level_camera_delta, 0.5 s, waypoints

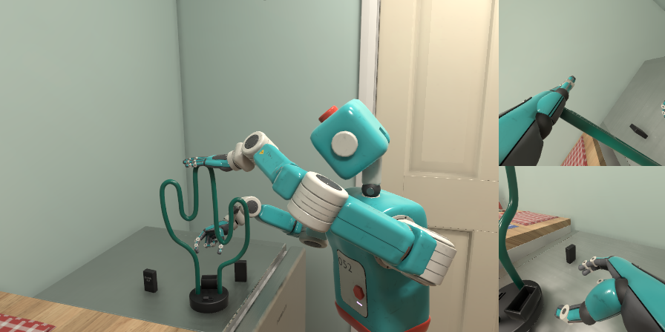R -118 486 1087, -19 64 -74, -97 0 25, 50, tips 10 1 82, 15 61 83, 4 61 83, -6 27 44, -15 25 39. L -96 274 983, -42 88 24, 76 48 -44, 20, tips 36 -68 49, 18 -96 63, 3 -102 66, -12 -97 63, -26 -80 57. Camera 1423, -1 24 97, 100 2 0

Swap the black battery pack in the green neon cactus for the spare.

R390505485500518501501t500500500i500500500m500500500r500500500l500500500 L500504501499500499499t500500500i500500500m500500501r500500498l500501501
